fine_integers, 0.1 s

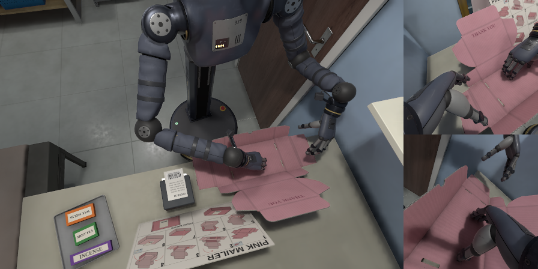R 488 -8 836, 2 2 -100, 18 98 2, 93, tips 15 -8 124, 21 100 125, 4 101 125, -12 101 122, -28 100 105. L 497 228 938, -10 -32 -94, -95 30 0, 96, tips 22 7 125, 21 -107 124, 4 -109 125, -12 -110 121, -29 -106 101. Base. Camera 634 -320 1739, -35 17 -92, 36 93 4
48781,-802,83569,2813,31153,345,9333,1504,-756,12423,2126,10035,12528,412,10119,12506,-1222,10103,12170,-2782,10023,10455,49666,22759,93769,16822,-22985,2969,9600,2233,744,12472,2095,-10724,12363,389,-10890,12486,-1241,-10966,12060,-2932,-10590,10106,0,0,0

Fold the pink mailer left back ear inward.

48422,-1303,81798,2724,31338,53,7880,1504,-56,12523,2133,10052,12524,595,9551,12695,-1226,10086,12173,-2777,10023,10487,49983,22731,93558,16818,-22965,2944,9505,1533,444,12472,2095,-10224,12563,389,-10190,12586,-1241,-10266,12160,-2832,-10190,10406,-1,1,1
